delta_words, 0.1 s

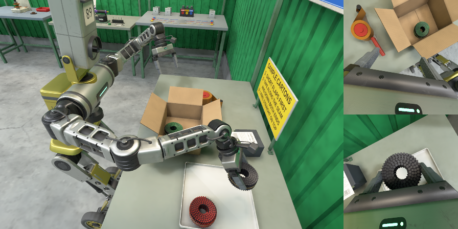R 272 597 404, 53 82 -20, -35 0 -94, 97. L -7 480 984, 30 90 -32, -74 0 -67, 110. Base. Camera 753, 2 63 77, 100 -2 0

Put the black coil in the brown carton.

R left 13 up 45 away 21 cw 5 close 9 L right 0 B500500500
